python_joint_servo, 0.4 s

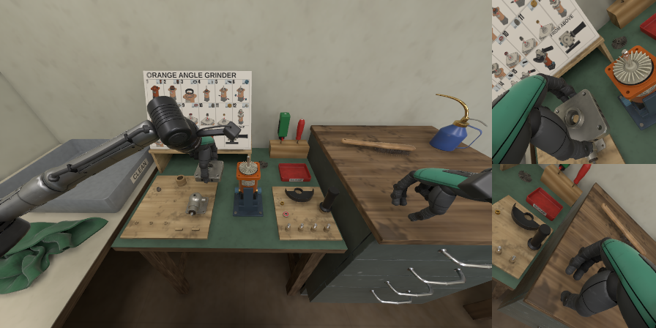R joints -24 58 49 139 66 -83 21, 378 -363 204, 0 0 -100, 100 3 0, 24, tips 15 27 125, 24 66 125, 6 66 126, -10 40 66, -22 39 59. L joints 73 43 -59 118 46 -92 59, 514 106 201, 0 -1 -100, -100 4 0, 66, tips 15 -7 125, 24 -88 125, 6 -88 125, -10 -43 56, -22 -42 51. Torso joints 228. Base. Head 0 31. Camera 153 0 518, 77 0 -64, 0 -100 0
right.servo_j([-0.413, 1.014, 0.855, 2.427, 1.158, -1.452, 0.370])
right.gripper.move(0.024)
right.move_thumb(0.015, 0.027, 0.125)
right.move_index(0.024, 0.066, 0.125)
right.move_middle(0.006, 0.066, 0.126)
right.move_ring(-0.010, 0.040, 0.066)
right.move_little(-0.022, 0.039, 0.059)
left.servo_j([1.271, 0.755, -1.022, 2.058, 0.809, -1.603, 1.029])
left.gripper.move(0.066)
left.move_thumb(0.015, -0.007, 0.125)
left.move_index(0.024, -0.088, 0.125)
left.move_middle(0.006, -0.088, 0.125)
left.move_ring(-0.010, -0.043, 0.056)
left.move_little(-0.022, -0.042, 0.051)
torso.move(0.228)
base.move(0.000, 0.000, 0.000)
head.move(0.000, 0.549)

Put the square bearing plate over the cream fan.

right.servo_j([-0.415, 1.013, 0.853, 2.428, 1.156, -1.450, 0.370])
right.move_index(0.024, 0.066, 0.126)
right.move_middle(0.007, 0.066, 0.126)
right.move_little(-0.021, 0.039, 0.059)
left.servo_j([1.441, 0.418, -1.066, 1.810, 0.778, -1.737, 1.082])
left.gripper.move(0.051)
left.move_thumb(0.017, -0.037, 0.121)
left.move_index(0.022, -0.072, 0.125)
left.move_middle(0.006, -0.072, 0.122)
torso.move(0.229)
